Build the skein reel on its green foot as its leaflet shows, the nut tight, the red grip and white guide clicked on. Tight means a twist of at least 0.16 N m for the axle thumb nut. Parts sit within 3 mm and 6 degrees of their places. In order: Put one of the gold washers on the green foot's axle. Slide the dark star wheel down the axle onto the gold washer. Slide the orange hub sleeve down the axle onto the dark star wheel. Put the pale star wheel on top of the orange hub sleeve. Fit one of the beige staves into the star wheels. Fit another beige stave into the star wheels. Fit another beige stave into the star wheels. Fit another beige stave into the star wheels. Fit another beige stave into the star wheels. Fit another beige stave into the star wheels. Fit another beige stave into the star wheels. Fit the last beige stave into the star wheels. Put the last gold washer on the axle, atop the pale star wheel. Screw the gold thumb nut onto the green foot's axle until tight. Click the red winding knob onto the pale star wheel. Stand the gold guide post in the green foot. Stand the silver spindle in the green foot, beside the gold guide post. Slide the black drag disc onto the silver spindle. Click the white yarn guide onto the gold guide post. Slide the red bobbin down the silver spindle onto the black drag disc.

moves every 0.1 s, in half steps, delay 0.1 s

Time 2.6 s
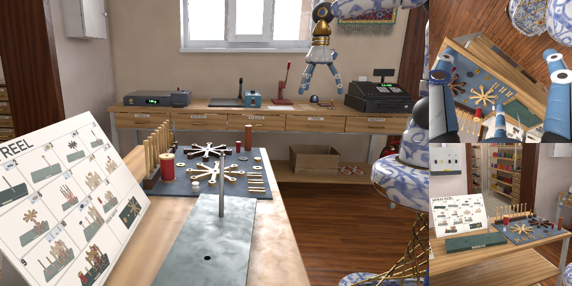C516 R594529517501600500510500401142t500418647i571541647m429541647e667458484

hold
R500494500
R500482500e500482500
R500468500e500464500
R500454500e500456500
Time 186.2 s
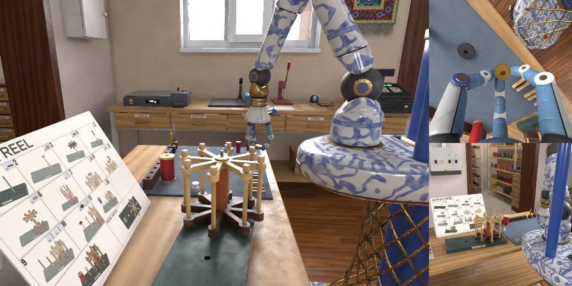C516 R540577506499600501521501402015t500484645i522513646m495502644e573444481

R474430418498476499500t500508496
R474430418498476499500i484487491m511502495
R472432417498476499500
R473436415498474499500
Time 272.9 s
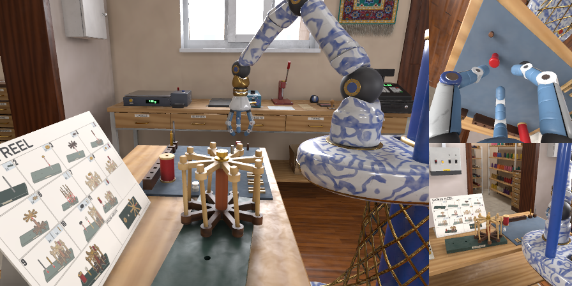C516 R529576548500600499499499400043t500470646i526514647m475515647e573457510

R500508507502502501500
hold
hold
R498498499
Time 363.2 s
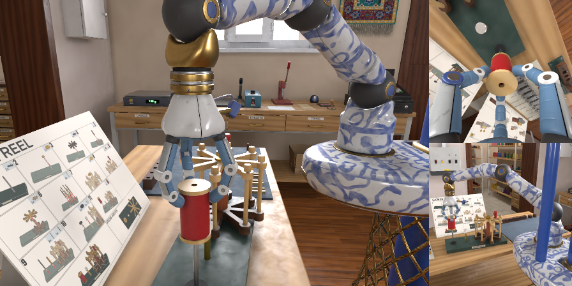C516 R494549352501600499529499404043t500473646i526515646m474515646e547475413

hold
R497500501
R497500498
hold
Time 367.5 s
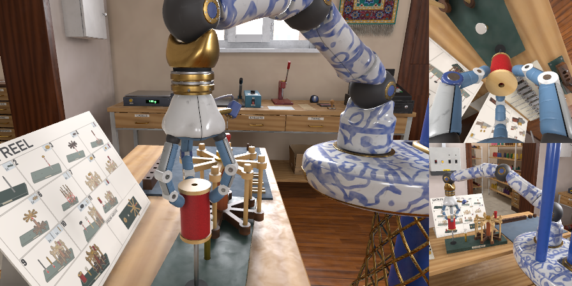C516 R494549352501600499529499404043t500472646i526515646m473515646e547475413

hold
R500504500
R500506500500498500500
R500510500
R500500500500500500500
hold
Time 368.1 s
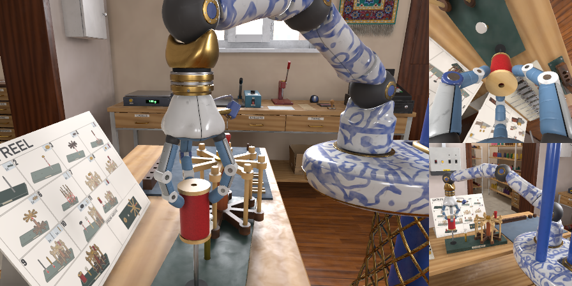C516 R494550352501600499530499405043t500472646i526515646m473515645e547475413

hold
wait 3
R502500501
R502502504
R500502504
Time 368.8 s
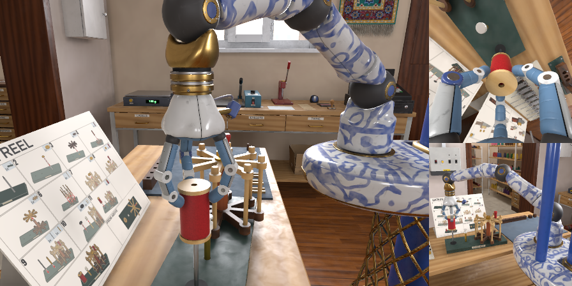C516 R494549352501600499529499404043t500472646i526515646m474515646e547475413

R496502502
R496502500
R495502497
R499502494
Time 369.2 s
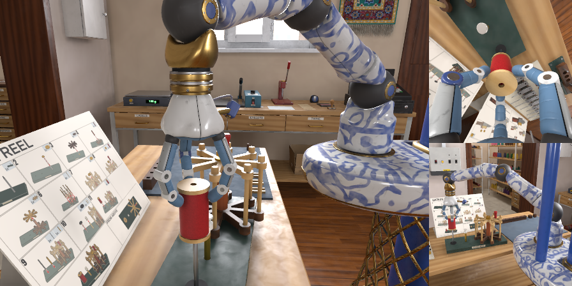C516 R494549352501600499529499404043t500472646i526515646m474515646e547475413

R501502494
R503502495
R504502498
R506502501
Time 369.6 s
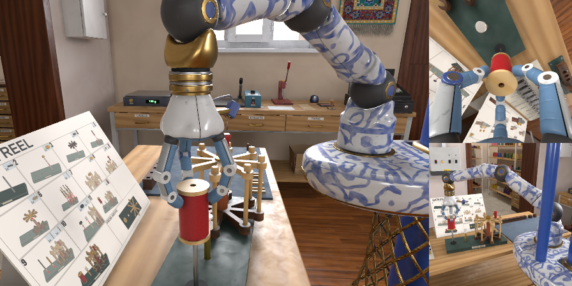C516 R494549351501600499529499404043t500472646i526515646m474515646e547476412

R505502503
R501502506
R500502504
R499502502
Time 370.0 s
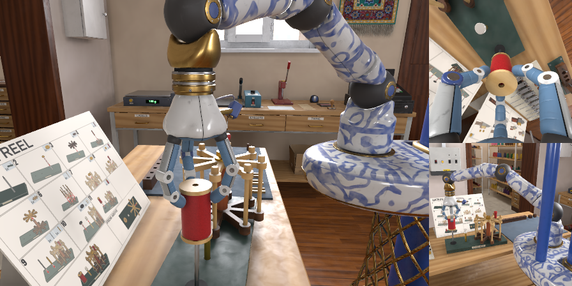C516 R494549352501600499529499404043t500472646i526515646m474515646e547475413

R497502498
hold
R498502499
hold
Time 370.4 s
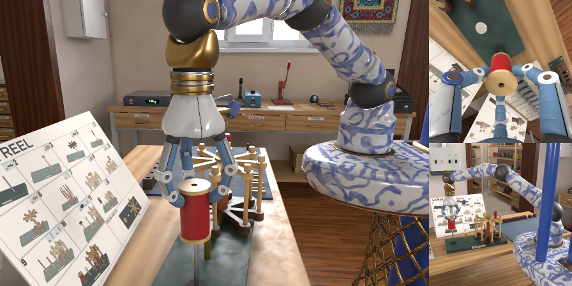C516 R494549352501600499529499404043t500472646i526515646m474515646e547475413

hold
R500504500
R500508500
R500500500
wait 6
R502502501
R501502503
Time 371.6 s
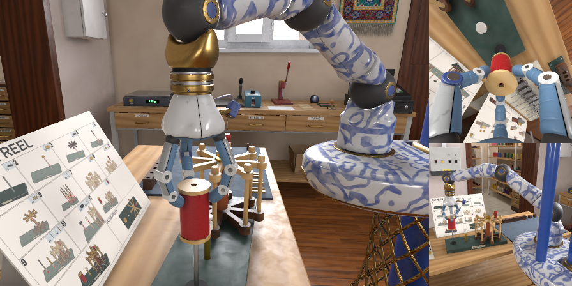C516 R494549352501600499529499404043t500472646i526515646m474515646e547475413

R499502502
R497502501
R497502498
hold
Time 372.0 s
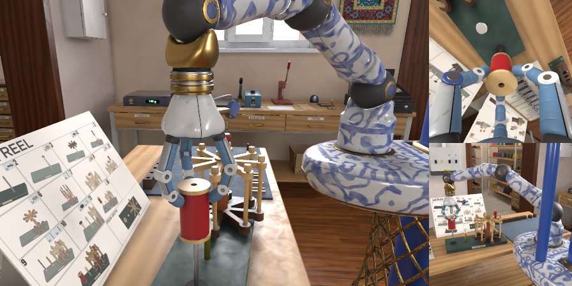C516 R494549352501600499529499404043t500472646i526515646m474515646e547475413

R499502497
R502502497
R504502498
R504502500
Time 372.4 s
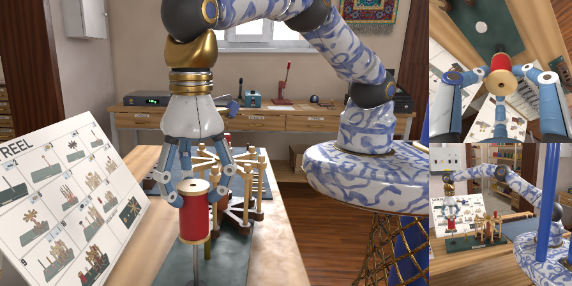C516 R494549351501600499529499404043t500472646i526515646m474515646e547476412

hold
R501502503i482490492
R500502504
R499502502
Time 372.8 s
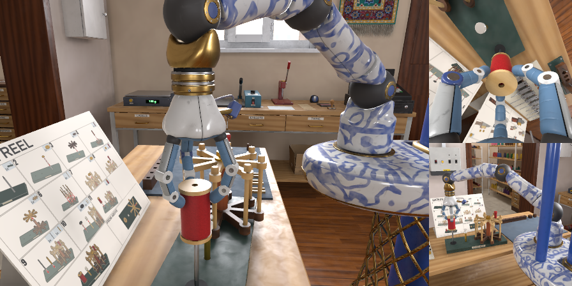C516 R494549352501600499529499404043t500472646i526515646m473515646e547475413

R498502499
hold
hold
R500498500
R500494500
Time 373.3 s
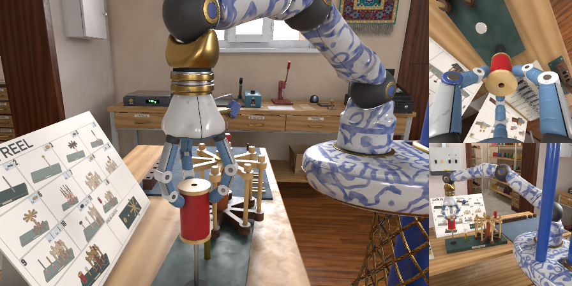C516 R494549352501600499529499404043t500472646i526515646m473515646e547475413

R502494501
R502494504
hold
hold
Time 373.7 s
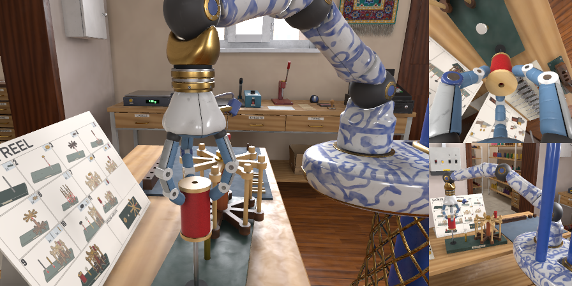C516 R494549352501600499529499404043t500472646i526515646m473515646e547474413

R502500501
hold
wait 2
R500504500
R500506500
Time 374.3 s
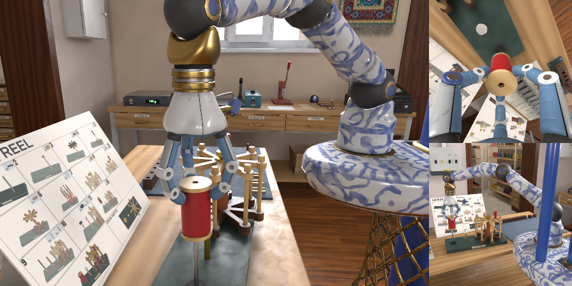C516 R494549352501600499529499404043t500472646i526515646m473515646e547474413

R500508500
R500508500
R500508500
R500508500
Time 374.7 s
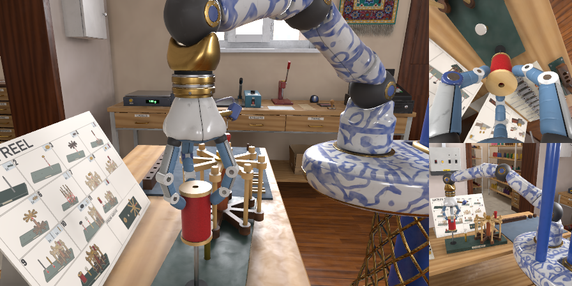C516 R494551352501600499529499404043t500472646i526515646m473515646e547475413

R500508500
R499508502
hold
hold
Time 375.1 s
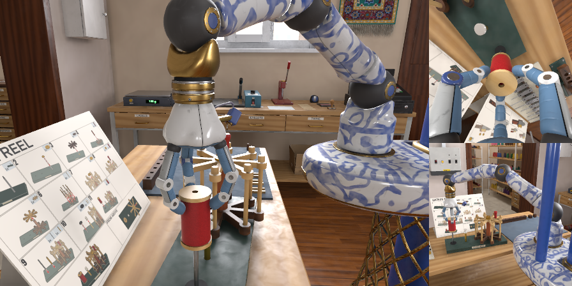C516 R494553352501600499529499404043t500472646i526515646m473515646e547475413

hold
R502514501
R502534501
R502552501
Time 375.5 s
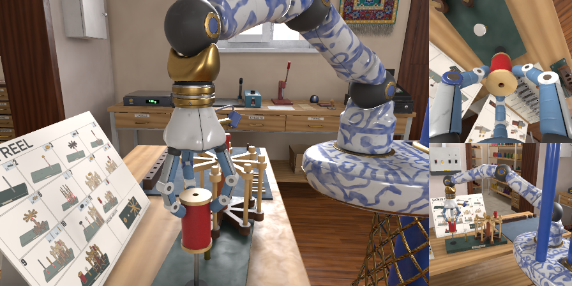C516 R494554352501600499529499404043t500472646i526515646m473515646e547475413

R502564501
R502568501
R500564500
R500550500
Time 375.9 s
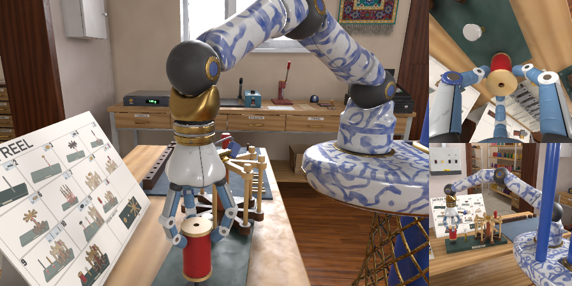C516 R495569352501600499529499404043t500472646i526515646m473515646e544479412

R500532500
R500516500
Ri483488492
hold
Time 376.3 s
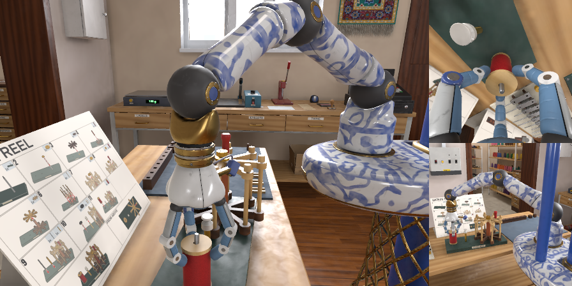C516 R495575352501600499529499404043t500472646i526515646m473515646e543483411

hold
hold
R498500499
hold
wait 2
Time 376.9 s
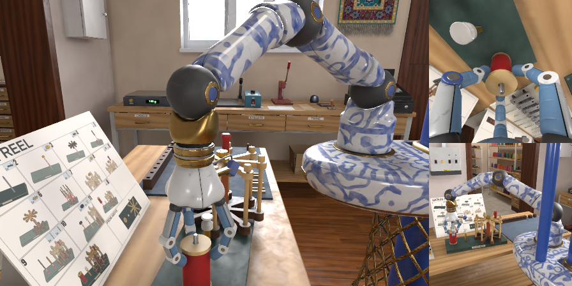C516 R494575352501600499529499404043t500472646i526515646m474515646e543483411

Rt500507498i491494497m509495497
Rt500501500i499500500m501500500
Rt500499500i501500500m499500500
Rt500498500i501500500m499501500
Rt500498500i501500500m498501500
R500498500t500498500i502501500m498501500
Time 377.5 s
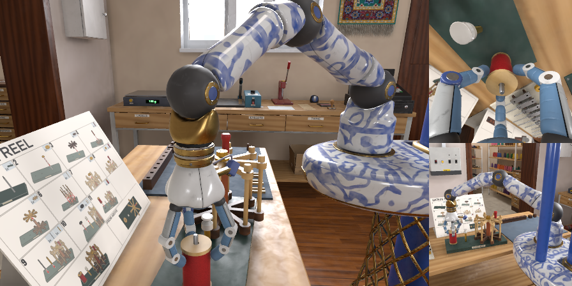C516 R494575352501600499529499404047t500470646i528516646m472516646e543483411

R503478502t500491500i508505500m493504500
R506452506t500486500i511507500m489506500
R513426513i509505500m492505500
R521412520
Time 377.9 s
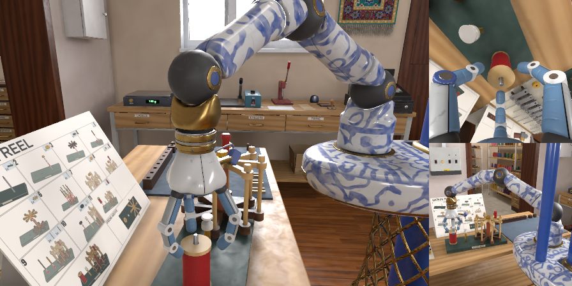C516 R495568353501600499529499404067t500459647i536521646m464521646e544480412

R529404525
R536404529t500499500
R540406534
R542410538503500499500
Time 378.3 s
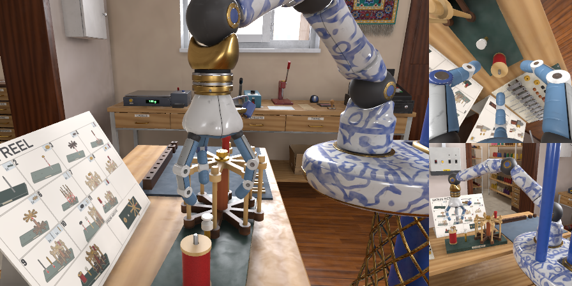C516 R502548359500600498529499404074t500455646i539522646m461522646e551466419

R546412540
R549416542
R560442551
R570468562
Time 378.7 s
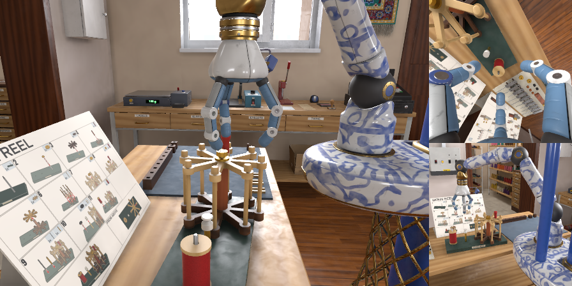C516 R510531366499600499529499404074t500455646i539522646m461522646e562453428

R576486566
R575496565
R562500552
R544500539
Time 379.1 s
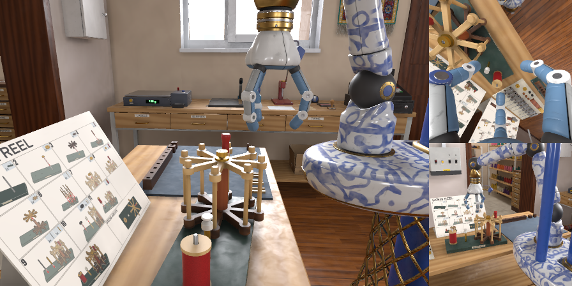C516 R526527380499600499529499404074t500455646i539522646m461523646e579442438

R522500521503500499500
R507500507
R502500501
hold
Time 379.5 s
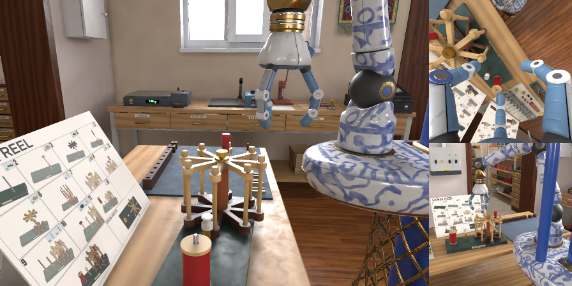C516 R532528385499600500529500404074t500455646i539522646m461523646e586439441

hold
hold
hold
hold
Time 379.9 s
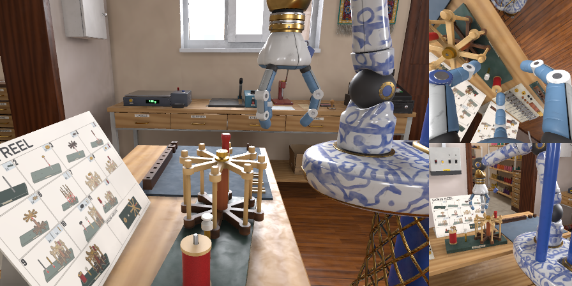C516 R532528385499600500529501404074t500455646i539522646m461523646e586439440

hold
hold
hold
hold
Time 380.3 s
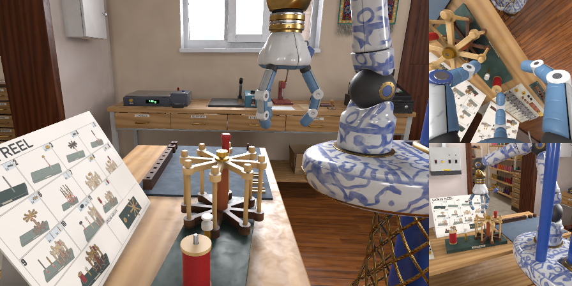C516 R532528385499600500529501404074t500455646i539522646m461523646e586439440

done
